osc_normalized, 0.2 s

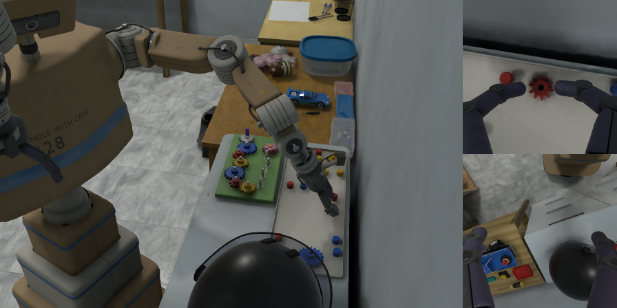R 344 -278 357, 0 0 -100, 0 100 0, 126, tips 0 -74 146, 0 74 147. L 628 336 27, 44 31 -84, 57 -82 0, 31, tips 0 24 130, 0 -23 131. Base. Camera 921 -544 856, -45 66 -60, 83 56 0

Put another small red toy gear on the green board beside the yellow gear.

[0.000, 0.000, 0.000, 0.000, 0.000, 0.000, -1.00, 0.000, 0.000, 0.000, 0.000, 0.000, 0.000, -0.002, -0.002, -0.004, 0.000, 0.000, 0.000, 0.50, 0.000, 0.000, 0.000, 0.000, 0.000, 0.000, 0.000, 0.000, 0.000]
